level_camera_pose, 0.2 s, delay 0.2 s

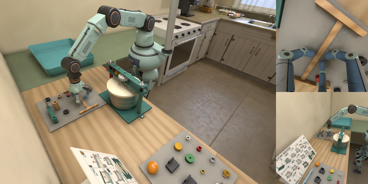R -323 642 648, 0 100 0, -73 0 -68, 25, tips 0 -29 133, 14 9 133, -13 9 132. Base. Camera 661, 5 64 76, 100 -7 0
R419660412500600500427500432025t500500500i500500500m500500500 B500500500

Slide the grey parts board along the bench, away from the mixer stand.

R421652406505600494458497409090t500476513i532517513m468517514
